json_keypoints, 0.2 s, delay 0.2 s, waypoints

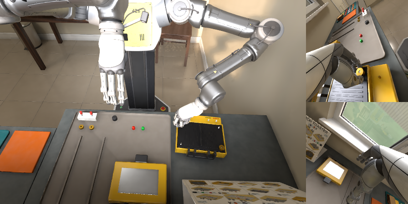R 563 38 442, 0 0 -100, 100 0 0, 104, tips 9 -10 133, 25 112 135, 7 113 135, -11 113 131. L 442 272 68, 1 0 -100, -32 95 0, 18, tips 15 -32 134, 26 -68 137, 6 -64 135, -10 -44 65. Base. Camera 949 150 836, -64 -3 -77, -4 100 0
{"right": {"points": [562.9, 37.8, 561.8, 500.7, 37.6, 441.9, 624.4, 37.6, 441.6], "thumb": [8.8, -10.0, 133.1], "index": [24.9, 112.2, 134.9], "middle": [6.5, 112.7, 135.3], "ring": [-11.4, 113.1, 131.3]}, "left": {"points": [441.2, 272.3, 187.9, 435.7, 290.2, 67.9, 448.0, 253.9, 68.0], "thumb": [15.4, -31.6, 134.3], "index": [26.3, -68.1, 136.6], "middle": [6.4, -64.1, 134.9], "ring": [-10.4, -43.7, 65.2]}, "base": [0.0, 0.0, 0.000]}

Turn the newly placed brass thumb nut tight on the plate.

{"right": {"points": [560.9, 38.8, 562.8, 498.9, 38.6, 442.8, 622.6, 38.6, 442.7]}, "left": {"points": [439.5, 272.0, 195.4, 422.0, 284.2, 75.3, 456.5, 258.5, 75.4], "thumb": [14.8, -27.5, 134.2], "index": [25.9, -68.9, 135.7], "middle": [6.4, -68.6, 135.5], "ring": [-10.4, -43.4, 65.6]}, "base": [0.5, 0.6, -0.001]}
